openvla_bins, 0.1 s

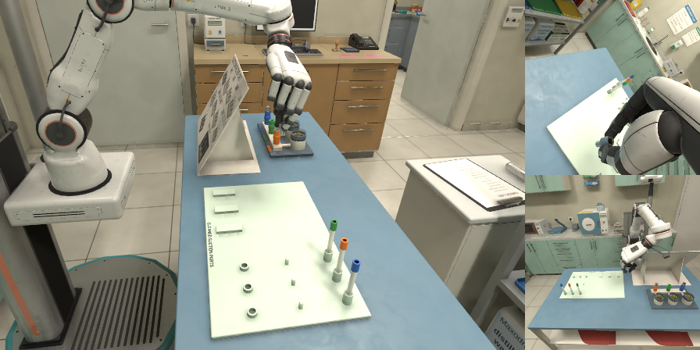R 54 -141 919, -25 91 34, 46 42 -79, 1, tips 22 50 176, 23 80 178, 9 64 89, -14 61 79, -31 60 72. Base. Camera 541, 4 -85 -52

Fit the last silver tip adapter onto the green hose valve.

130 118 144 128 122 124 0 128 128 128 128 128 128 128 128 128 128 128 128 128 128 128 128 128 128
